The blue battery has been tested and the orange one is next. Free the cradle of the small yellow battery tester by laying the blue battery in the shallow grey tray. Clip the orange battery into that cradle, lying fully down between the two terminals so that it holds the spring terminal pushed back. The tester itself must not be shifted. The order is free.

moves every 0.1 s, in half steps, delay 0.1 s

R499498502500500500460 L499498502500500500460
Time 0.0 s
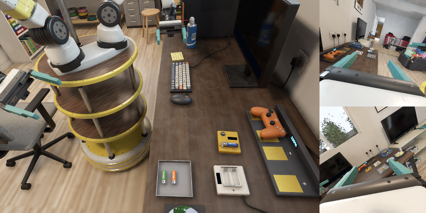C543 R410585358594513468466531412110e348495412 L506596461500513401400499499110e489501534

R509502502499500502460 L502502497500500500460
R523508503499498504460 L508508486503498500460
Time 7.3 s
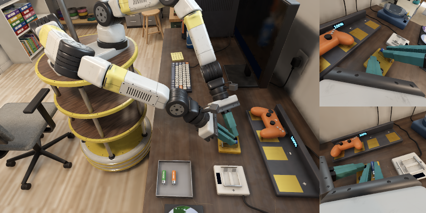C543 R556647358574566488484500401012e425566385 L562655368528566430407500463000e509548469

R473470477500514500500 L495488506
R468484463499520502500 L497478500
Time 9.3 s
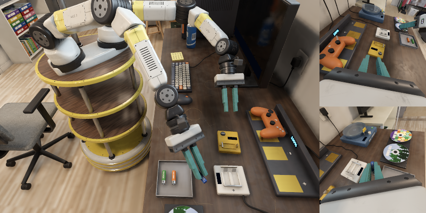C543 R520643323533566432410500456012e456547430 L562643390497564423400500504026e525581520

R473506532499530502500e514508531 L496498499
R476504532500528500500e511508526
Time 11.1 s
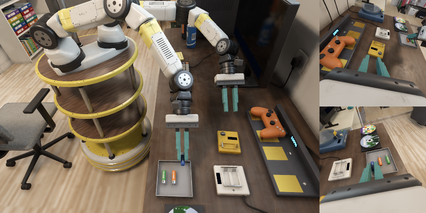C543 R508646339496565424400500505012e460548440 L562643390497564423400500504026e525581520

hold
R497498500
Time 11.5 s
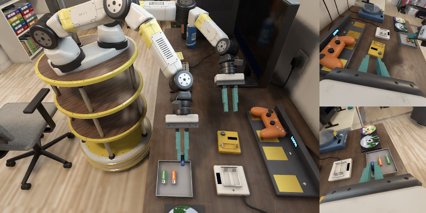C543 R508646339496565424400500505012e460548440 L562643390497564423400500504026e525581520

R496500482
R495502466500502500500
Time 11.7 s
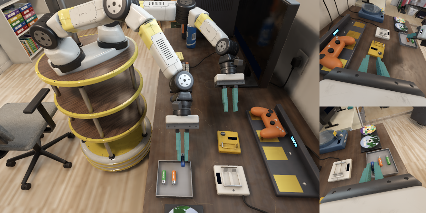C543 R508646337496565424400500505012e460549439 L562643390497564423400500504026e525581520

R496506456
R495512454498502499500
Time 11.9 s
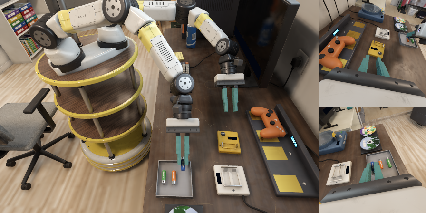C543 R508647333495565424400499506012e459550436 L562643390497564423400500504026e525581520

R495516461
R497524475498500499500
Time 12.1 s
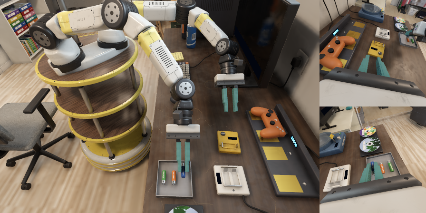C543 R507649327495565424400499507012e459555430 L562643390497564423400500504026e525581520

R498528489
R498528496
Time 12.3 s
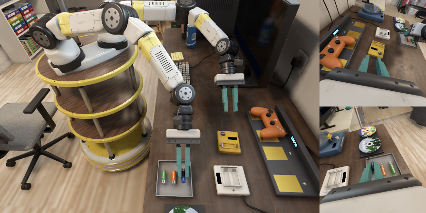C543 R507652326495565424400500507012e458557429 L562643390497564423400500504026e525581520

R496522499
R497514500
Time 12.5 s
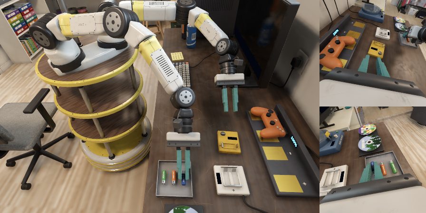C543 R507655325495565424400500507012e459560429 L562643390497564423400500504026e525581520

R499506502500500500510
R497502500500500500509
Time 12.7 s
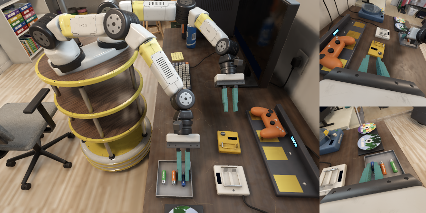C543 R508656325495565424400500506012e459561429 L562643390497564423400500504026e525581520

hold
hold
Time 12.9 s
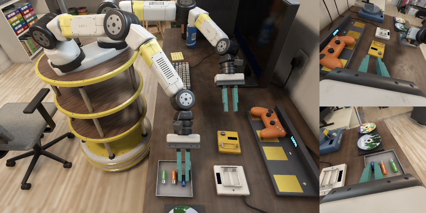C543 R507657325495565424400500506012e459562428 L562643390497564423400500504026e525581520

hold
hold
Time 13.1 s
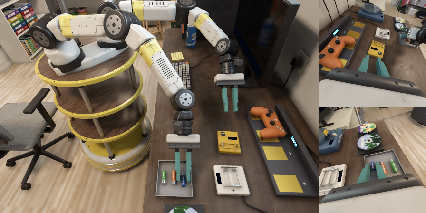C543 R507657325495565424400500506021e459562428 L562643390497564423400500504026e525581520

hold
hold
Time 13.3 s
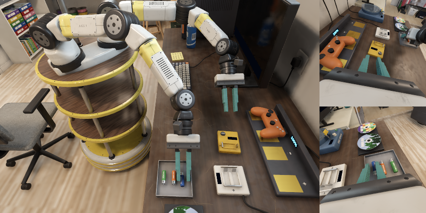C543 R507657325495565424400500506021e459562428 L562643390497564423400500504026e525581520

R497490500
R496480502500500500519 L496496499500500500504
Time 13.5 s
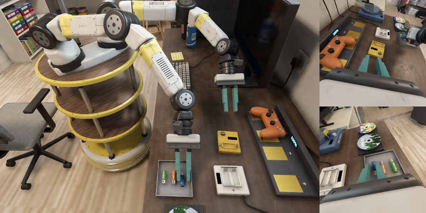C543 R507657325495565424400500506021e459562428 L562643390497564423400500504026e525581520

R495466504500496500500 L491498496
R494458505500490500500 L484498491
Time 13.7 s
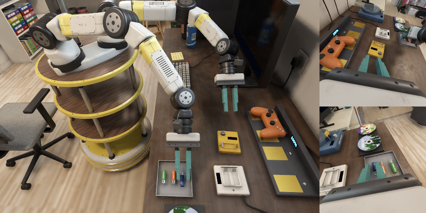C543 R507653326496564424400500505021e459558429 L561643389497564423400500504030e525581519

R487458510500480500500 L473500482
R481464515500472500500e502448544 L463500472
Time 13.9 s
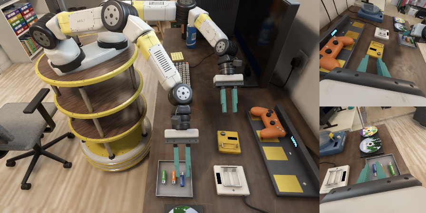C543 R507649326499565424400499501034e458555430 L560643388497564423400500504030e525581519

R477468517500466500500 L459500468
R477470520500464500500 L457502467
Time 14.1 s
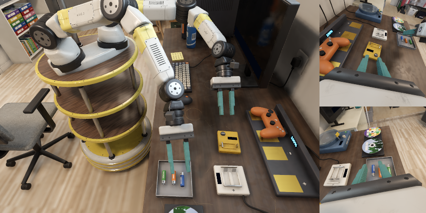C543 R504645329511564424401499485040e459546439 L555643384496564423400500505030e525579516

R476472522500464500500 L457502467
R475472523500464500500 L457500467
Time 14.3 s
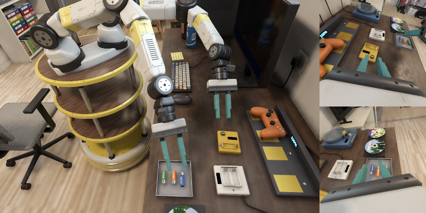C543 R502642331521564427404499472040e461546448 L550644380497564423400500504030e525577513

R475470523500462500500 L455500466
R476470522500462500500 L454502468
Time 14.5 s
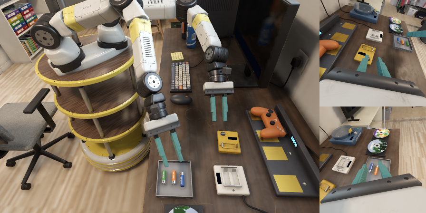C543 R499639333531565430409499458040e464550456 L545644376496564423400500504030e525574510

R479470521500464500500 L455500466
R477470523501464498500 L455500466500502500500
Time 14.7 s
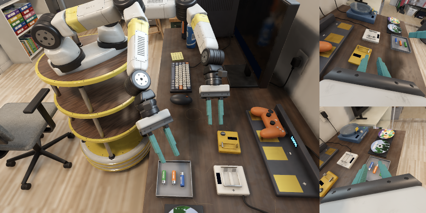C543 R497636335538565434414499449040e464552458 L542644374497564423400500504030e525573508

R476470525501462498500 L457500467
R476470525500462500500 L456502469
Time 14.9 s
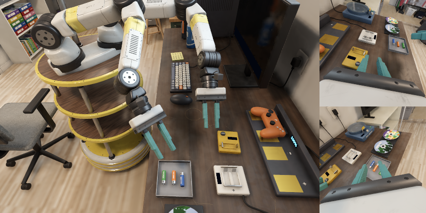C543 R494632339549565442424499435040e464551458 L536645369496564424400500505030e524570503

R475470523500462500500 L455502466
R473472525502462501500 L457500467e486468449
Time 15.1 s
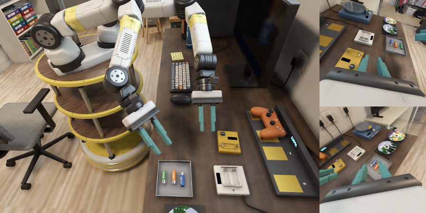C543 R492629341557565449434499425040e463548455 L532645365496564423400500505030e523567498

R473470525502462501500 L457500467e484466448
R473472525501462498500 L457500467e482470448
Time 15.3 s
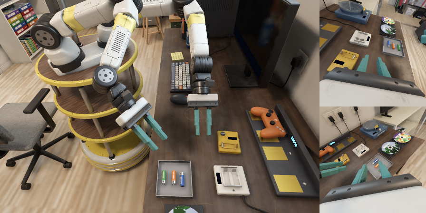C543 R490627343562565456443499418040e462547453 L529645363496564423400500505030e523564495

R473470525501464498500 L454502468
R473472525502464501500 L454502468
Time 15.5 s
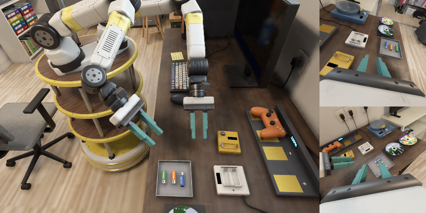C543 R486623347569565467458499409040e460543447 L523646358496564423400500505030e519558486

R471470525502462501500e485486451 L454502468
R471470525501462498500e485492451 L454502468
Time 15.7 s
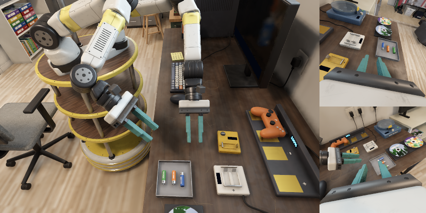C543 R484620349571565474467499405040e459541445 L519646355496564423400500505030e518555483

R472472527501462498500e482490451 L454502468
R472470527502462501500e481490453 L456502469
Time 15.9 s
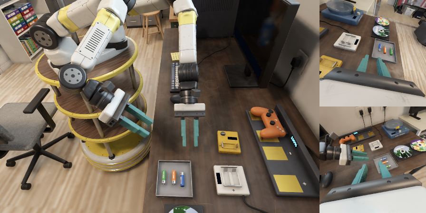C543 R480616352575565488485499401040e456539438 L513647350496564423400500505030e510547471

R471470525502462501500e481492455 L457500467
R469472527500462500500e472480454 L457500467501502498500
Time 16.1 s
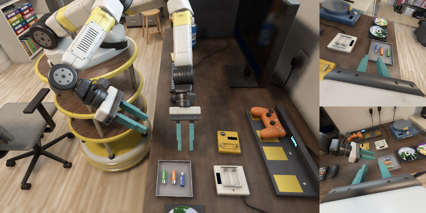C543 R478614355575565496495499400040e455539436 L510647348496564423400500505030e507545468

R471472525500464500500e465464453 L457500470
R473472525502466501500e462462458 L461502472500500500500
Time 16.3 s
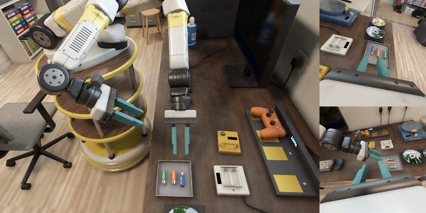C543 R474610358575565509513499401040e450534429 L505647343495565424400500506030e501543460

R477478520502474501500e470472467 L469500479
R485486513500484500500e480482477 L480502487
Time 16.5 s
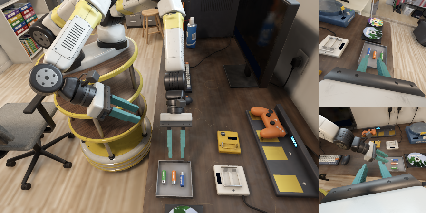C543 R472608360573566517523499403040e447530426 L501647340495564424400500506030e498542456

R492492507500492500500 L491500496
hold
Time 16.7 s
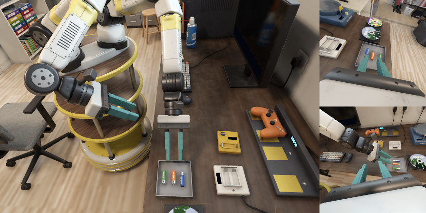C543 R471607361573566519526499404040e446528425 L500647339495564424400500506030e497542455

hold
R499500502
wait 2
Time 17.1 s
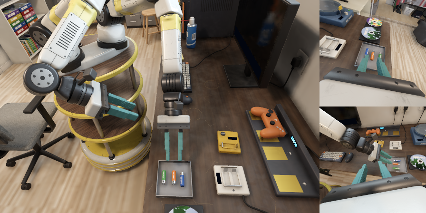C543 R471607361573566520526500404040e446528425 L500647339495564424400500506030e497542455

R500500503
R502500504
hold
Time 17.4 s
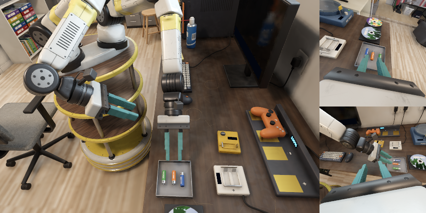C543 R471607361573566520526500404040e446529425 L500647339495564424400500506030e497542455

hold
hold
